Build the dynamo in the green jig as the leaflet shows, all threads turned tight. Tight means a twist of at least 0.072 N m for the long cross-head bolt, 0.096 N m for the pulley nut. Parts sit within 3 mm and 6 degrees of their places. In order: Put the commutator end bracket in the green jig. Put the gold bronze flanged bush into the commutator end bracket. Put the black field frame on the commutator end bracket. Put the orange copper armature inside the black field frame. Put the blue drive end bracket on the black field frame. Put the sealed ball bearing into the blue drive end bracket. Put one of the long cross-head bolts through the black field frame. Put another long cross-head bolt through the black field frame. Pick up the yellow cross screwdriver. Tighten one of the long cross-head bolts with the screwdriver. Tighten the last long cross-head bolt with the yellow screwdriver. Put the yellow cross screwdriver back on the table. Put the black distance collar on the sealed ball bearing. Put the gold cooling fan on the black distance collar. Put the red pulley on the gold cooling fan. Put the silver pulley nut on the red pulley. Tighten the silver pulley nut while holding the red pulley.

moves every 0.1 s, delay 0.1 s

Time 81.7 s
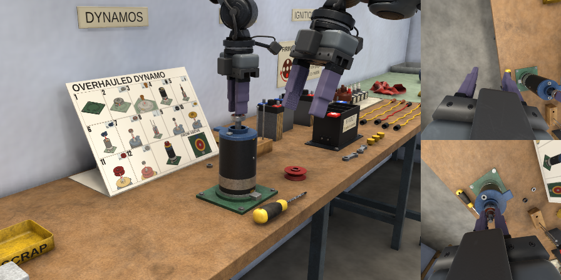C517 R514553476500600500453500588020e523462546 L537538414470594482449500586056e590471352

R501510500
R501511501
R502512502
R503512502
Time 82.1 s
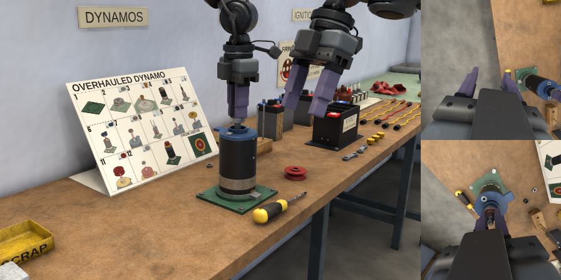C517 R514556476500600500453500588020e523463545 L537538414470594482449500586056e590471352

hold
hold
hold
R502510502
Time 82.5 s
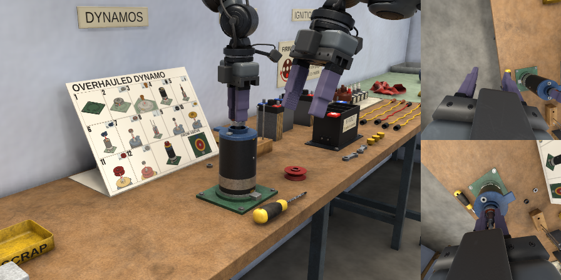C517 R514558476500600500453500588020e524463544 L537538414470594482449500586056e590471352

R502513502
R502515502
R502516502
R503516503
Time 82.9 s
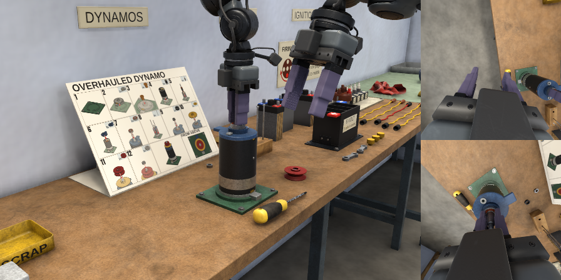C517 R514560476500600500453500588020e524464544 L537538414470594482449500586056e590471352

R504515504
R500500499
R500500499500500500500
hold
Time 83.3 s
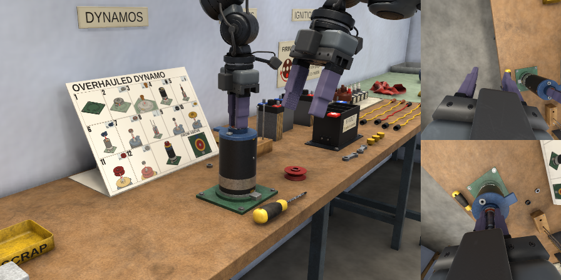C517 R514562476500600500453500588020e525465544 L537538414470594482449500586056e590471352

hold
hold
R500494500
R499488500
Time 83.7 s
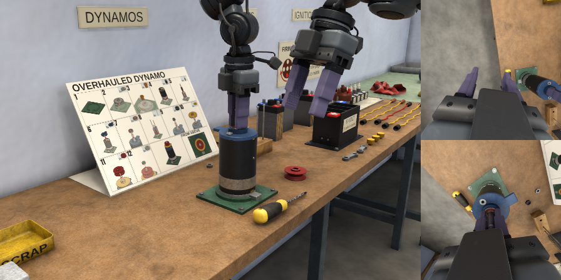C517 R514561476500600500453500588020e525465544 L537538414470594482449500586056e590471352

R498488500
R500492500
hold
R500499500
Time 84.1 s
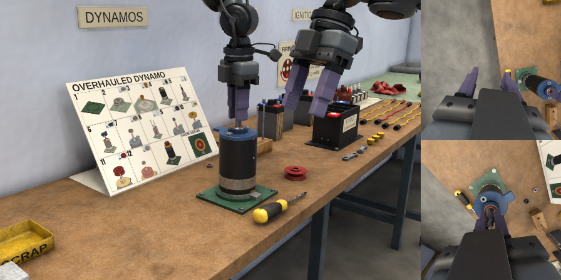C517 R514557476500600500453500588020e524463545 L537538414470594482449500586056e590471352

hold
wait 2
R500495500e500494500 L500495500e500495500
R500487500e500486500 L500487500e500486500
R499480500e500480500 L500480500e499480500
